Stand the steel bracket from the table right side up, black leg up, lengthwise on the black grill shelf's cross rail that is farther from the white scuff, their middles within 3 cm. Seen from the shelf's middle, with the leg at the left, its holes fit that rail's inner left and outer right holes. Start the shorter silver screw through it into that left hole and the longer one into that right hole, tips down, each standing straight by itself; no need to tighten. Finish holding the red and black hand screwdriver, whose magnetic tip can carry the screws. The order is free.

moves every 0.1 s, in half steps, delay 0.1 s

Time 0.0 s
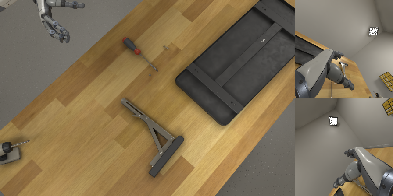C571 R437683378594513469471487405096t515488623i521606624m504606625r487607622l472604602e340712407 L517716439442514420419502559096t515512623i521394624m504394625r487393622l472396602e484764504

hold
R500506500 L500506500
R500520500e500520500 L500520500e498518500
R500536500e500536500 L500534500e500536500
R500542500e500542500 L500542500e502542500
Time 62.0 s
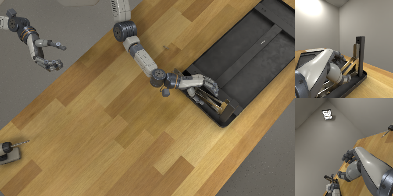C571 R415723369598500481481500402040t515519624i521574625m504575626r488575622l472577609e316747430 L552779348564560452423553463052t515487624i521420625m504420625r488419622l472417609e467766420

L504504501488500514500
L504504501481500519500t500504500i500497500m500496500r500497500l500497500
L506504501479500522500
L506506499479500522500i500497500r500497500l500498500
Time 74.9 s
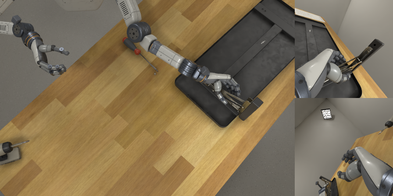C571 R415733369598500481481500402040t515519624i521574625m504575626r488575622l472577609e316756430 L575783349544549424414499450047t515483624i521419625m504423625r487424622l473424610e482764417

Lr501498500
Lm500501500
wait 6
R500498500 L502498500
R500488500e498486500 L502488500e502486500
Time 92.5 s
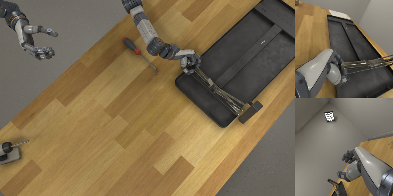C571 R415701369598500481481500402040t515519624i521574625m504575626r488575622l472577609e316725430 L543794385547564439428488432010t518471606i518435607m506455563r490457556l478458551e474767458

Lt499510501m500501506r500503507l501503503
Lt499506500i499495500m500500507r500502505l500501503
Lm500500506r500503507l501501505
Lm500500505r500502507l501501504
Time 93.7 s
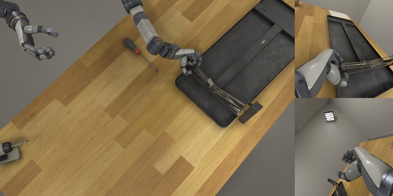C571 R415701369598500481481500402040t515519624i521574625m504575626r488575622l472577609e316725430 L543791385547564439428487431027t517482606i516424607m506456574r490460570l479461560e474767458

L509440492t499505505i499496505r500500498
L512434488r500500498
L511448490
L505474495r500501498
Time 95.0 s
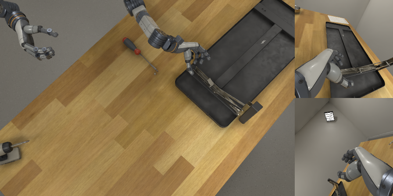C571 R415701369598500481481500402040t515519624i521574625m504575626r488575622l472577609e316725430 L545775383547564439428487431084t516507624i519396624m504420624r488438616l478452598e477765453

Lt499503499m500483499r501475501l496458497
Lm500492499r501488498l500485495
Ll501495498
L500498498t499497501i500503501m500503500r500498499l500499500
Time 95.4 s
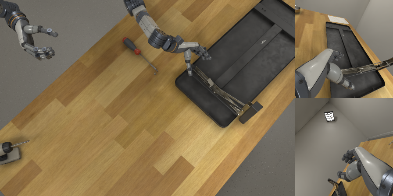C571 R415701369598500481481500402040t515519624i521574625m504575626r488575622l472577609e316725430 L545775383547564439428487431096t515512623i521395624m504394625r488397622l472398604e477765453

L515482481500506498500
L534462462501510496500t500494501m500504500l500502501
L543452452501512494500t500495501m500501500r500504500l500503502
L542448448501514492500t500485503i500506502m500503501r500505500l500504502
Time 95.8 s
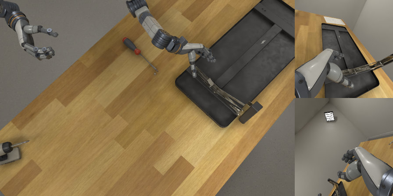C571 R415701369598500481481500402040t515519624i521574625m504575626r488575622l472577609e316725430 L550770378545563437425489435095t515507624i521398625m504398625r488397622l472399604e480762449

L542448448499514492500t500495500i500504500m500506500
L544450448499512492500i500506500m500509500r500504500l500505502
L544450448501514492500i500507499m500504500r500504500l500504502
L542448450501514492500t500496499i500505499m500505500r500507500l500505502e537452467
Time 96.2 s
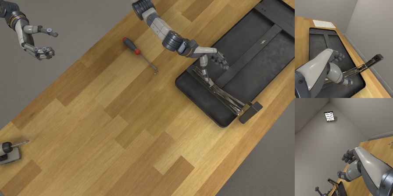C571 R415701369598500481481500402040t515519624i521574625m504575626r488575622l472577609e316725430 L559758366542561433418494443081t515500625i521404626m504405625r488403622l472406608e488755441

L542448450499512494500t500496500m500505500r500504500l500503501
L544450450499512494500t500493500i500504500m500508500r500507500l500505501
L544450448501514492500i500506500m500505500l500505500
L542452448501514492500t500496500m500505500l500503500
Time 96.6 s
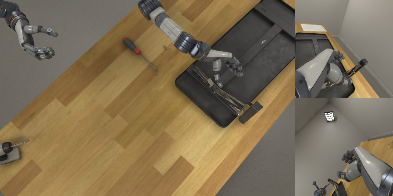C571 R415701369598500481481500402040t515519624i521574625m504575626r488575622l472577609e316725430 L569747354538559429413498452069t515495625i521410625m504412625r488410622l472412609e495743433

L527466467t500496500i500505500m500504500r500504500
L510486488500502498500t500493500i500504500m500502500r500504500
Lt501483499i500509500m500504500
Lt500498500i500502500m500501500
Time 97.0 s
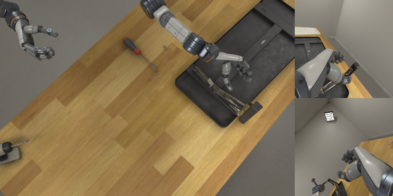C571 R415701369598500481481500402040t515519624i521574625m504575626r488575622l472577609e316725430 L574742348536558427410501456058t515489625i520417625m504416625r488416622l472414609e498733427

Lt500504500i501498500
R500506500e500506500 L498506500e503508504
R500516500e500516500 L498518500e502520502
R500530500e500530500 L500530500e500532500
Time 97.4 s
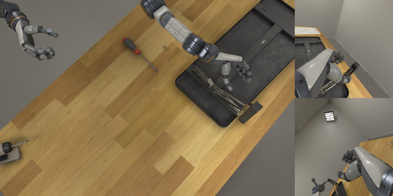C571 R415703369598500481481500402040t515519624i521574625m504575626r488575622l472577609e316726430 L573743349536558427410501456058t515489624i521417625m504417625r488416622l472414609e498735428

R500542500e500542502 L500540500e498542500
R500550500e501548504 L500550500e498546502
R500550500e501548504 L500550500e500546502
R500544500e500544502 L500546500e500544502
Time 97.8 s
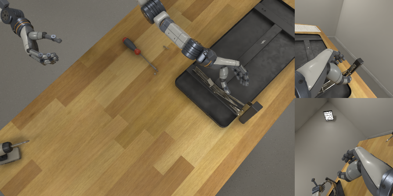C571 R415712369598500481481500402040t515519624i521574625m504575626r488575622l472577609e316734430 L573753349536558427410501456058t515490624i521417625m504417625r488416622l472414609e498742428

R500542500e500542500 L500542500e500542500
R500544500e500542500 L500544500e500542500
R500542500e500542500 L500542500e500542500
R500542500e500540500 L500542500e500542500
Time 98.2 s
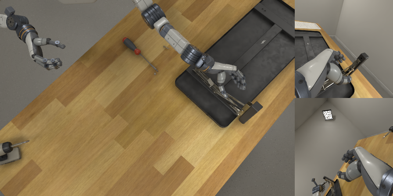C571 R415722369598500481481500402040t515519624i521574625m504575626r488575622l472577609e316743431 L573762349536558427410501456058t515490624i521417625m504417625r488416622l472414609e498752428

R500540500e500540500 L500540500e500542500
R500540500e500540500 L500540500e500542500
R500540500e500540500 L500540500e500542500
R500534500e500538498 L500534500e500540500
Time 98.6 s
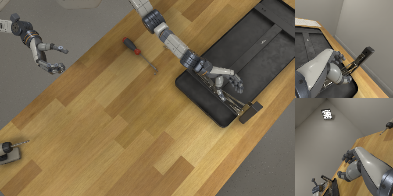C571 R415731369598500481481500402040t515519624i521574625m504575626r488575622l472577609e316753431 L573772349536558427410501456058t515490624i521417625m504417625r488416622l472414609e498761428

R500524500e499528496 L502524500e500532498
Re500514498
R500502500
hold
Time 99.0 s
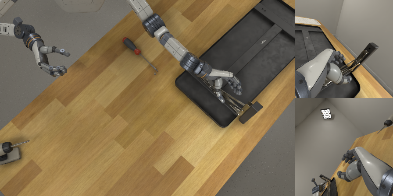C571 R415735369598500481481500402040t515519624i521574625m504575626r488575622l472577609e316759430 L574775348536558427410501456058t515490624i521417625m504417625r488416622l472414609e498767427

hold
hold
L504516497t500497500i500504500m500503500r500503500l500503500
L507530493t500492500m500502500r500506500l500506500
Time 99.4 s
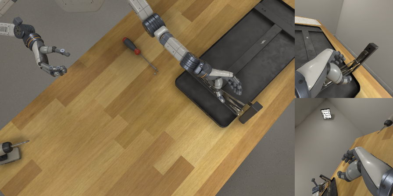C571 R415735369598500481481500402040t515519624i521574625m504575626r488575622l472577609e316759430 L574777348536558427410501456057t515489624i521417625m504417625r488417622l472415609e498767428

L511534490500502498500t500495500i500505500m500504500r500504500l500504500
L509532492t500496500i500504500m500505500r500504500l500504500
L506520497t501485498i499509499m500505499l500502500
Lt500499500i500502500m500503500
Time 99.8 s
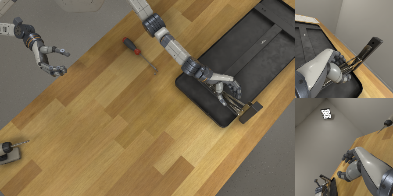C571 R415735369598500481481500402040t515519624i521574625m504575626r488575622l472577609e316759430 L576783347536558427410502457046t515483624i521423625m504422625r488422622l472420609e498767427

Lt500489498i500506499m500504499
L500500500t499507501i500497501m500500501
Lm500499500
hold
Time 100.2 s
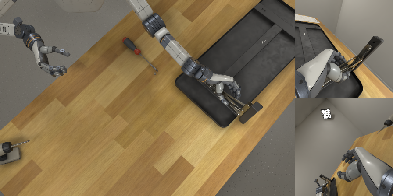C571 R415735369598500481481500402040t515519624i521574625m504575626r488575622l472577609e316759430 L576783347536558427410502457037t515478624i521426625m504425625r488423622l472421609e498766427

L502500502t500495500i500506500m500505500r500505500l500505500
Lt500494500i500506500m500505500
Lt500494500i500506500m500505500r500505500l500505500
Lt500495500i500506500m500505500r500506500l500505500
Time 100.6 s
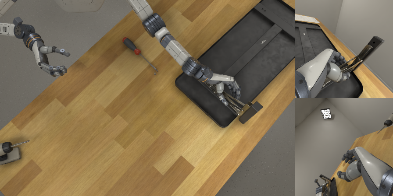C571 R415735369598500481481500402040t515519624i521574625m504575626r488575622l472577609e316759430 L576783347536558427410502457033t515477625i521430626m504428625r488427622l472425609e498766427

Lt500495500i500506500m500505500r500506500l500505500
Lt500495500i500502500m500505500r500506500l500505500
Lt500499500m500505500r500506500l500505500
Lm500505500r500506500l500505500
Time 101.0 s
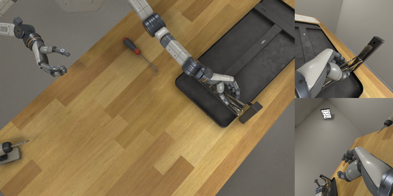C571 R415735369598500481481500402040t515519624i521574625m504575626r488575622l472577609e316759430 L576783347536558427410502457025t515473625i521432626m504434625r488434622l472431609e498766427

Lt500500499i500501499m500505500r500506500l500505500
Lt502482495i500511497m500503498r500503500l500504500
Lt504466487i499519494m500507496
Lt505456478i499525491m500510495r500505498
